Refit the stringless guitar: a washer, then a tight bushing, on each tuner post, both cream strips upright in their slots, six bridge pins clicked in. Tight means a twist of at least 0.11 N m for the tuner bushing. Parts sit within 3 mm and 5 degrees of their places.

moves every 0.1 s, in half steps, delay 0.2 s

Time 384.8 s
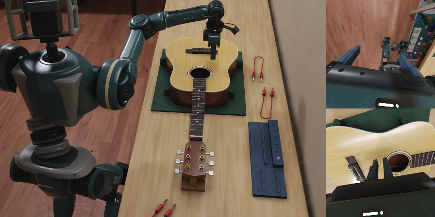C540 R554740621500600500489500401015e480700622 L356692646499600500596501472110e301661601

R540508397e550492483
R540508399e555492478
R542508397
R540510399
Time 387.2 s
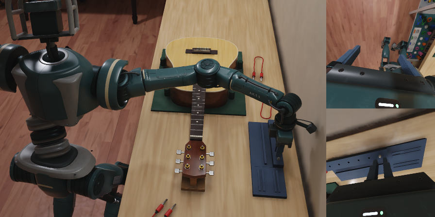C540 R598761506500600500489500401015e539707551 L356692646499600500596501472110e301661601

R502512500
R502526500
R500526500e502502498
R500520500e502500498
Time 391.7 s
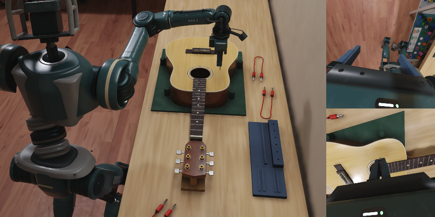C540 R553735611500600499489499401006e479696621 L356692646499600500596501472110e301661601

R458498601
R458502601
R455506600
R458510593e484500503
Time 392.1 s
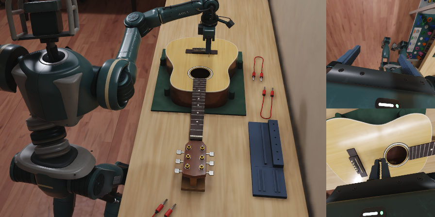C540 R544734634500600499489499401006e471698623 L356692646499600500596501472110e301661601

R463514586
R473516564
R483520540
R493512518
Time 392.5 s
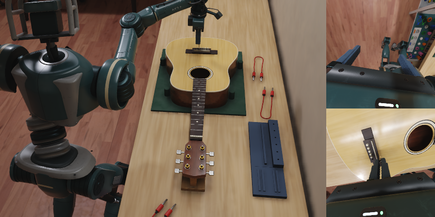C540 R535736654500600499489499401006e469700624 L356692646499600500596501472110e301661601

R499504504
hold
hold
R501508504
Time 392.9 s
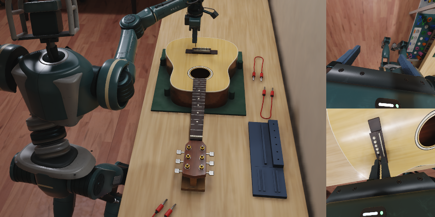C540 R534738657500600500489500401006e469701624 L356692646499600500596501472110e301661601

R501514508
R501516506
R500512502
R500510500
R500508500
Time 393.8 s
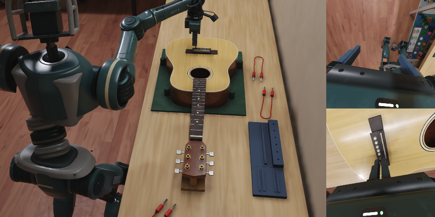C540 R534743658500600500489500401006e468703624 L356692646499600500596501472110e301661601

hold
R500506500
R500514500
R500516500
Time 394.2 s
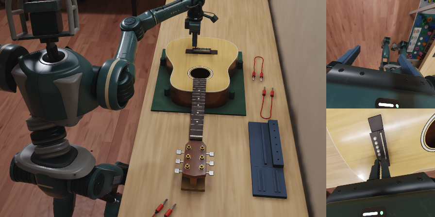C540 R534744658500600500489500401006e468704624 L356692646499600500596501472110e301661601

R500518500
R500516500
R500514500
R500516500
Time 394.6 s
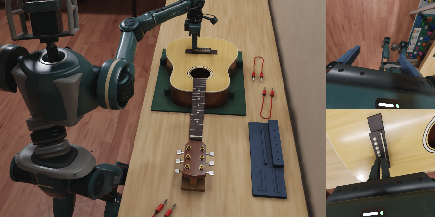C540 R534746658501600500489500401006e468705625 L356692646499600500596501472110e301661601

R500516500
hold
hold
R500516500
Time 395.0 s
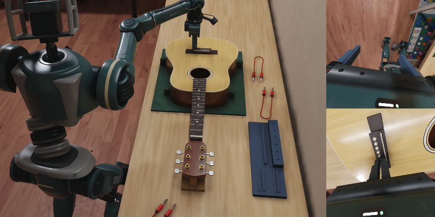C540 R534747658501600500489500401006e468705625 L356692646499600500596501472110e301661601

R500512500
R500514500
R500514500
R500514500
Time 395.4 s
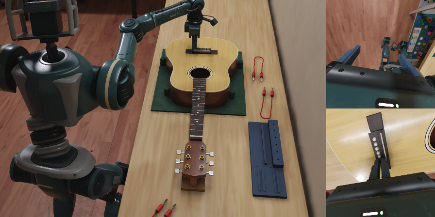C540 R534748658501600500489500401006e468706625 L356692646499600500596501472110e301661601

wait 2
R500508500
R500502500
R500498500
R500496500
hold
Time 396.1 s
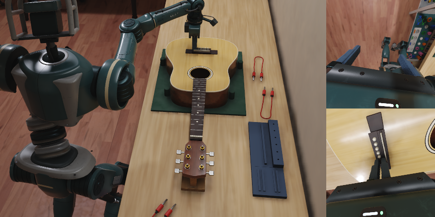C540 R534748658500600500489500401006e468706625 L356692646499600500596501472110e301661601

hold
R500498500502500500509
hold
R500496500
R500494500500500500509
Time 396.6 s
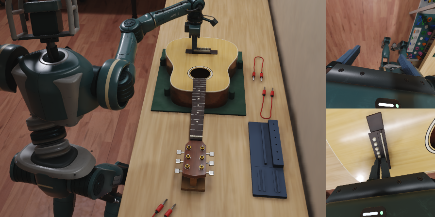C540 R534748658500600500489500401007e468706625 L356692646499600500596501472110e301661601

R500490500
R500488500500500500509
R500490500500500500509
R500494500500500500510
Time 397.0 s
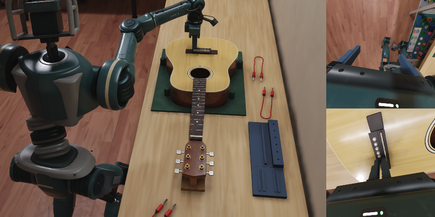C540 R534747658500600500489500401008e468705625 L356692646499600500596501472110e301661601

R500500500500500500508
R500498500
R500492498
R500490500
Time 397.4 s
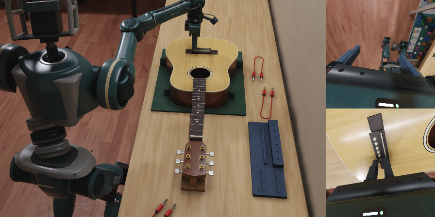C540 R534746658500600500489500401015e468705625 L356692646499600500596501472110e301661601

R500494500
hold
hold
hold
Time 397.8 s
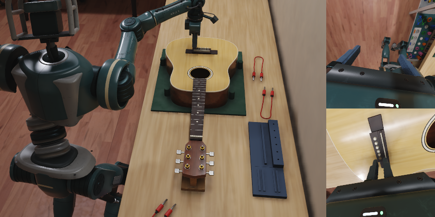C540 R534744658500600500489500401015e468704624 L356692646499600500596501472110e301661601

R506502513
R510502523
R509506515
R503510506
R500512500
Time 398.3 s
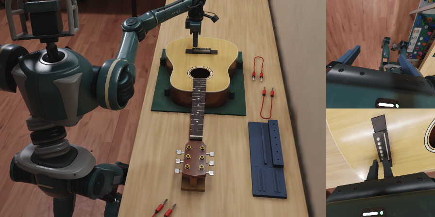C540 R535745661500600500489500401015e472704624 L356692646499600500596501472110e301661601

R500512500
R500510500e498498500
R500514500
hold
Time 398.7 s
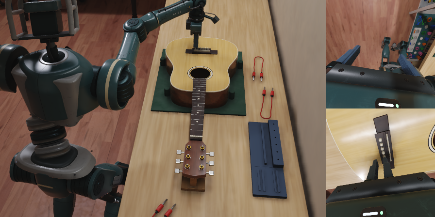C540 R536746661500600500489500401015e471705624 L356692646499600500596501472110e301661601

hold
R500498500
R502482498
R516456489
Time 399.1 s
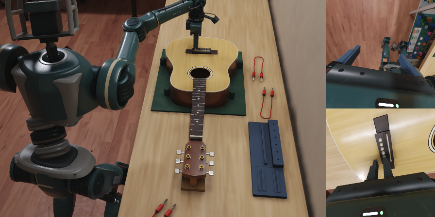C540 R536746661500600500489500401015e471704624 L356692646499600500596501472110e301661601

R532440478
R546438471
R551444468500500500540
R542462472500500500540
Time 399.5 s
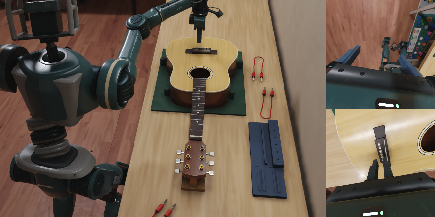C540 R542735657500600500489500401015e478699622 L356692646499600500596501472110e301661601

R529484480500500500540
R514496489500500500540
R506500497500500500540
R502500500500500500534
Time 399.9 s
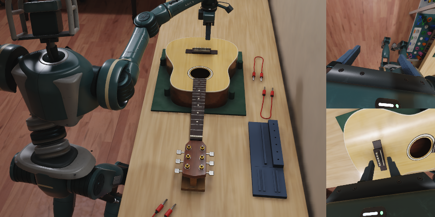C540 R548730652500600500489500401046e484696620 L356692646499600500596501472110e301661601

hold
hold
hold
hold
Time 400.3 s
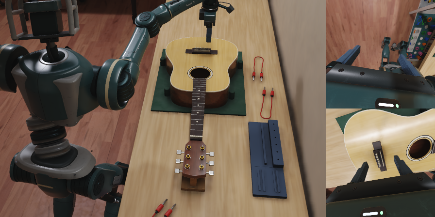C540 R549730652500600500489500401080e484696619 L356692646499600500596501472110e301661601

hold
hold
hold
hold
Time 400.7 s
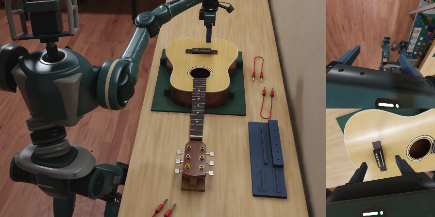C540 R549730652500600500489500401080e484696619 L356692646499600500596501472110e301661601

hold
hold
hold
hold
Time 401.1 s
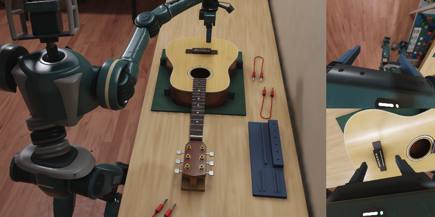C540 R549730652500600500489500401080e484696619 L356692646499600500596501472110e301661601

done
